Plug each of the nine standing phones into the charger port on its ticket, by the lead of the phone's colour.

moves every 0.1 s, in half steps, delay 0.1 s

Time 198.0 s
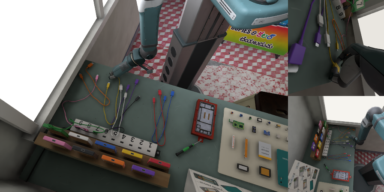C563 R479701381462586534423491437004t518533605i518560608m507544568e519568384

R502506501513488509500
hold
R500506500502498501500
hold
Rt501501500i501495498
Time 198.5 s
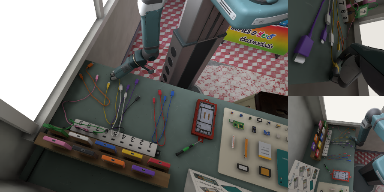C563 R479701381457583536427492432004t517533605i518560608m507544568e519570384

Rt501504499i502493496m500500499
Rt501507498i502490495m500501498
Rm500500497
Rm500500497
Rm500500497
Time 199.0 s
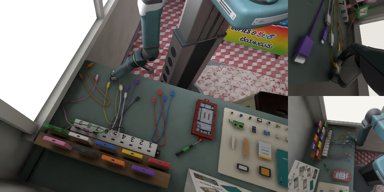C563 R479701381457583536427492432004t517533606i518560608m507544565e519570384

hold
R499502502
R500478497497502500500
R499454492493504502500
R497448476482508503500m500501499
R496462465472514502500
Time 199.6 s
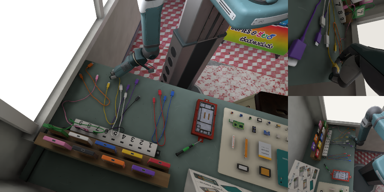C563 R479694378457585532425487435004t518533607i518559608m507544563e519563382

R494474458467516501500
R495482456467516501500
R495486456466514503500
R498490456466514503500
R497490458466514500500
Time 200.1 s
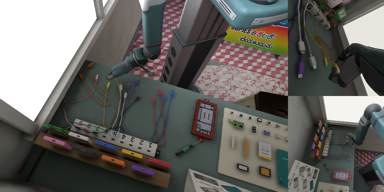C563 R478689366459591511417469453004t518533607i518559608m507545563e520561377

R495492456464514498500
R495492456464514498500
R498492456464512498500
R498492456466512500500
R497494458464512498500
